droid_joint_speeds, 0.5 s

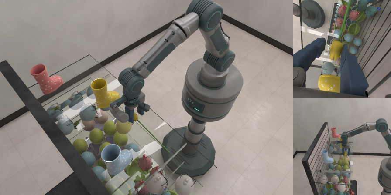R joints 5 27 91 1 58 84, 619 -44 193, 7 1 -100, 100 1 7, 46. Torso joints 479. Camera 935 396 1068, -41 -44 -80, -73 68 0

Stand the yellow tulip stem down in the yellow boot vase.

[0.00, 0.00, 0.00, 0.00, 0.00, 0.00, 0.73, 0.000]
